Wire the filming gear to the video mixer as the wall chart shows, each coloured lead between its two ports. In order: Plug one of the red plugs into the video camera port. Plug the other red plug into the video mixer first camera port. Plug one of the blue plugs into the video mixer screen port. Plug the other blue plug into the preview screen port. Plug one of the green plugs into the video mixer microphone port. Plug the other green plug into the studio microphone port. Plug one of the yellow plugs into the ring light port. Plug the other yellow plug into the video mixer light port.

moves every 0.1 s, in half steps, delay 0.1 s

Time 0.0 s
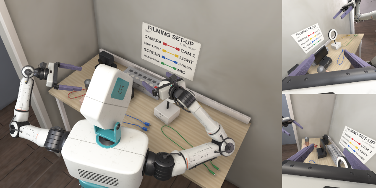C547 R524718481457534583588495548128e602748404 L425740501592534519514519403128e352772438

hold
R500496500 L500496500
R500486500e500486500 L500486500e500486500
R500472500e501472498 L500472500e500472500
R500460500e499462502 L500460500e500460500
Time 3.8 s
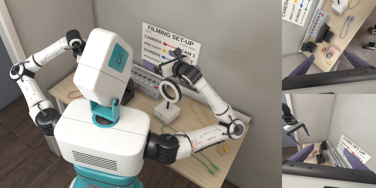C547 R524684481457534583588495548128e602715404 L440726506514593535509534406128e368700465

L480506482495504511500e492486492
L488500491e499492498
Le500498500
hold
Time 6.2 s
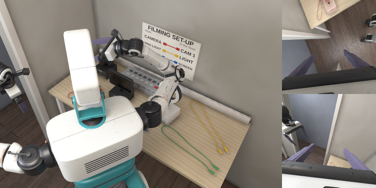C547 R437684491412534531532495595128e549715485 L358728446484594529566532432128e334698372

B500500551
R502500501 B500500542
L502500501 B500500533
B500500525
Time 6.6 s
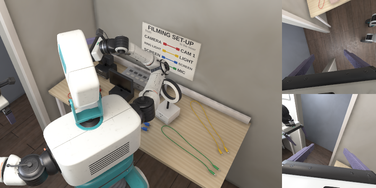C547 R421684485408534518517495598128e531715496 L349728429480594526576532443128e336698351

R502500501 B500500515
R504500501 L501500502 B501500505
B509500500
L499500502 B522500500
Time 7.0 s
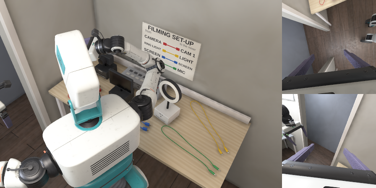C547 R417684483407534515514495599128e525715499 L347728425479594525578532446128e338698344

R495502505 B537500501
B548500500
B555500500
B557500500
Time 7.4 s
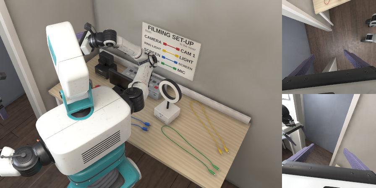C547 R406684497407534515514495599128e516715511 L336728438478594525578532446128e328698356

B556500501
B550500501
B541500500
B529500500
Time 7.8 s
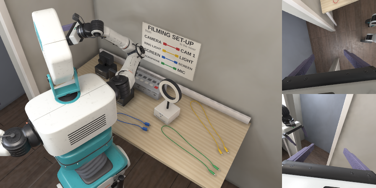C547 R390684516407535514513495599128e500715530 L320729457479595525578532446128e313698375

B514500500
B503500498
B498500492
B499500484
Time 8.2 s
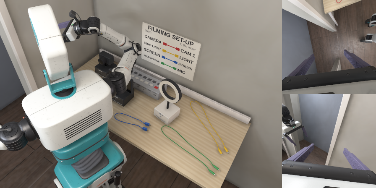C547 R387684520407534515514495599128e495715536 L317728462479595525578532445128e307698382

B500500476
L499502504500502500500 B501500469
R502500501 B501500462
L502498501 B500500455
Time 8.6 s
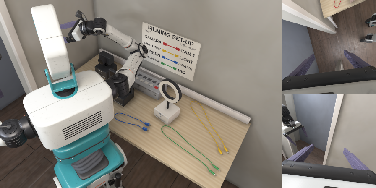C547 R396684523409534522522495597128e503715531 L321728472481594527572532439128e306698390

B500500448
R502500501 B500500442
B500500437
B500500433
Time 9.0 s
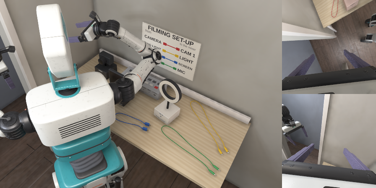C547 R416684529414534538538495592128e522715520 L333728491486594530561532427128e304698412

L502500501 B500500429
B500500426
B500500423
L500500500 B500500421
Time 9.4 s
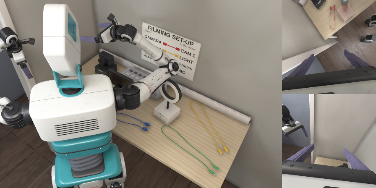C547 R443684531424534556558495581128e543715499 L354728512493595532543532416128e307698442

R502500501 B500500420
B500500419
B500500420
B500500421
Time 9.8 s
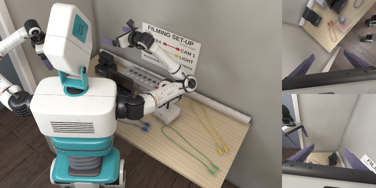C547 R473684527441534573576495564128e562715470 L381728531501595533521532407128e319698474

B500500423
B500500426
R498500499 B500500430
B500500434
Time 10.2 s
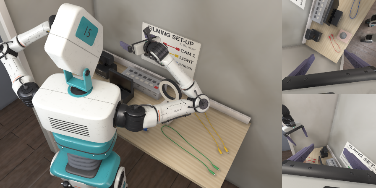C547 R499684515460534585589495545128e572715439 L411728541509595531498532405128e337698501

B500500438
B500500443
B500500450
L498500499 B500500457
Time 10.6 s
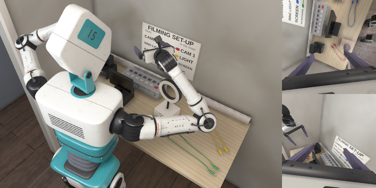C547 R517684502476534591596495527128e575715412 L435728544514595529481532407128e356698519

B500500463
L498500501500500500500 B500500470
R499500502 B500500477
B500500485
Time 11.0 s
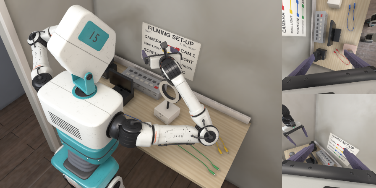C547 R527684493487534593599495516128e573715394 L450728543517595528470532410128e371698529

R498500501 L498500499 B500500493
R498500501
hold
hold
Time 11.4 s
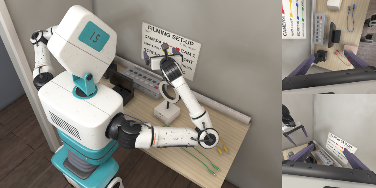C547 R527684492488534593599495515128e573715393 L452728543518595527469532410128e372698530

hold
R503508503493500496500
R507522506482498491500
R509538513469496486500
R514552516459496481500
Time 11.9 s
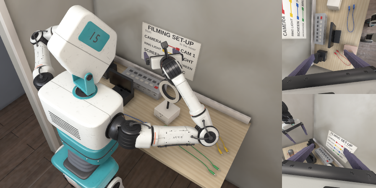C547 R528686493489541591598493516128e573713396 L452728543518594527469532410128e372698530

R518560517454494478500
R521564516452492477460
R523566516452492477460
R525568517452490477460e480456551
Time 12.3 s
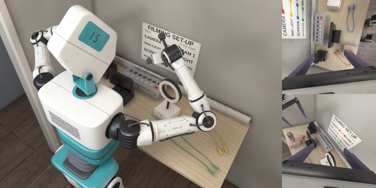C547 R532699497493570571596484525128e571705408 L452728543518594527469532410128e372698530

R528574520454486478500e483452535
R534578521460482479460e486460523
R537580524471474490460e492486514
R538580527481468503463
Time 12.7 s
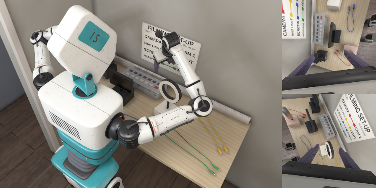C547 R538716501501591542588480542088e567696417 L452728543518594527469532410128e372698530

R539582525486466515500
R533574523489466520500
R525554517493472519500
R516534510496482514500
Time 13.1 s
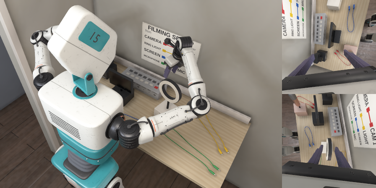C547 R546733506484595527576494565051e566702421 L452728543518594527469532410128e372698530

R507514504498492506500
R502504501
hold
hold
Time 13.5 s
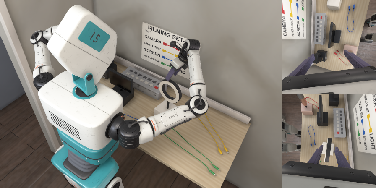C547 R548738508475594523570501572051e565705423 L452728543518594527469532410128e372698530

R500514500
R500530500
R502542501
R502548501
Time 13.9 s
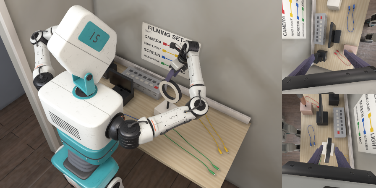C547 R548741508476594524570500571051e566706422 L452728543518595527469532410128e372698530

R500548500
R498542499
R500530500
R502520501
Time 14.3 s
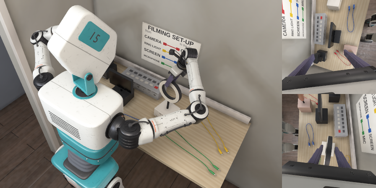C547 R548752508476594524570500571051e567712420 L452728543518595527469532410128e372698530

R500510500
hold
hold
R500500500500500500460
R500500500500500500460
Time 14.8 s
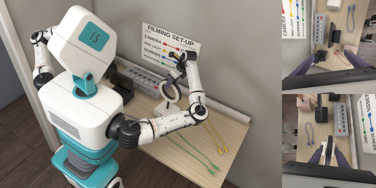C547 R549754508476594524570500571051e567713420 L452728543518595527469532410128e372698530

R500500500500500500460
R500500500500500500460
hold
hold
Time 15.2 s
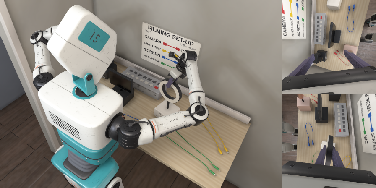C547 R548754508476594524570500571024e567713420 L452728543518594527469532410128e372698530

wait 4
R502494501
R502486501
R504478501
R506472500
R508470500
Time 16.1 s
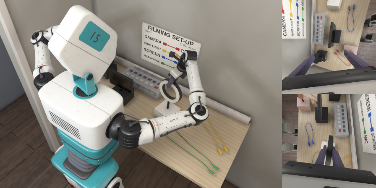C547 R549754508475594523570501571024e567713420 L452728543518595527469532410128e372698530

R515476500
R523476498
R524482496
R516492496
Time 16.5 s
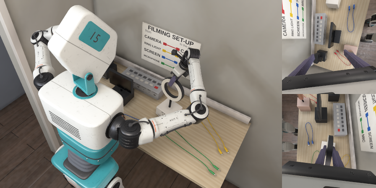C547 R552751508475594523570501571024e567711420 L452728543518595527469532410128e372698530

R509502496
R505504497
R501504498
R498502499
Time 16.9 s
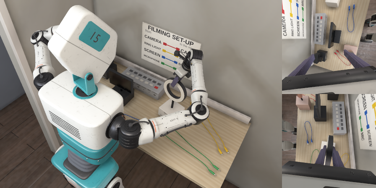C547 R555752507476594524570500571024e567711420 L452728543518595527469532410128e372698530

R498500499
hold
hold
hold
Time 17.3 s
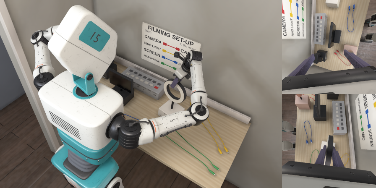C547 R555754508476594524570500571024e567712420 L452728543518595527469532410128e372698530

hold
R497492495
hold
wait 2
R496500499500500500524
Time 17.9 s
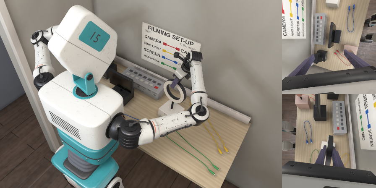C547 R555754507476594524570500571024e567712419 L452728543518595527469532410128e372698530

hold
hold
hold
hold
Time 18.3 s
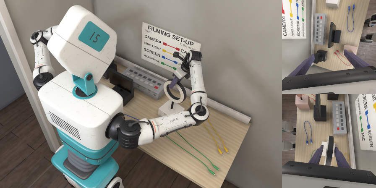C547 R554754507476594524570499571048e567712419 L452728543518594527469532410128e372698530

R502504499
R502496499
R501482498
R498468499
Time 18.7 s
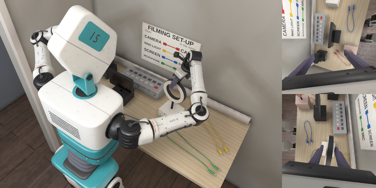C547 R555753507476594524570500571048e567712419 L452728543518595527469532410128e372698530

R500460500
R500460500
R500466500
R500476500
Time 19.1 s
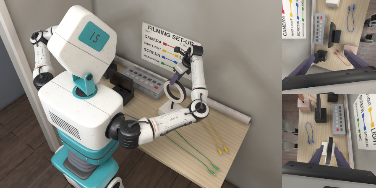C547 R555745507476594524570500571048e567708421 L452728543518595527469532410128e372698530

hold
hold
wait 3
R501500502
hold
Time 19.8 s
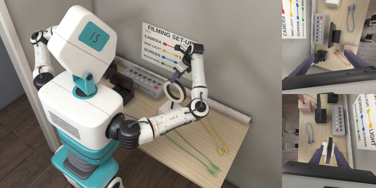C547 R555743507476594524570500571048e566707421 L452728543518594527469532410128e372698530

R502500501
hold
R500500500
L502502501
L510512501498502499500
L523526500496506499460
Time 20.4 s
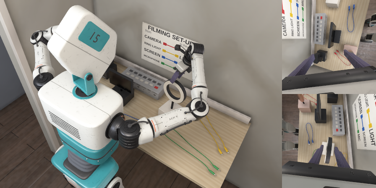C547 R555743507476594524570500571048e566707421 L452728543518594527469532410128e372698530

L542548499494512498460
L557568496490516497460
L563578496480520497460
L563578496470522494460
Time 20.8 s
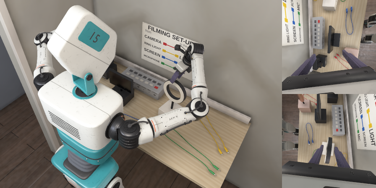C547 R555743507476594524570500571048e566707421 L460739543521596521462528412105e377702531

L562578493465524491462
L555572494461524490500
L543552495469518492500
L528532497481512495500
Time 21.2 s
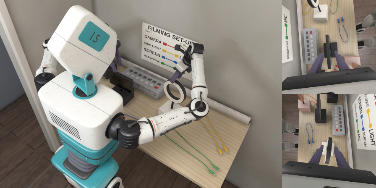C547 R555743507476594524570500571048e566707421 L474756542526596491447507415048e385712533

L513514497490506497500
L502504499
hold
hold
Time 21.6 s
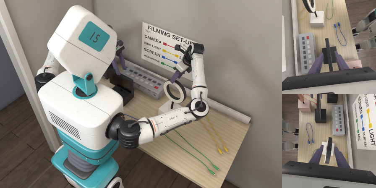C547 R555743507476594524570500571048e566707421 L478760541528594480442499418048e389715533

L499514502
L499530502
L499544502
L500548500
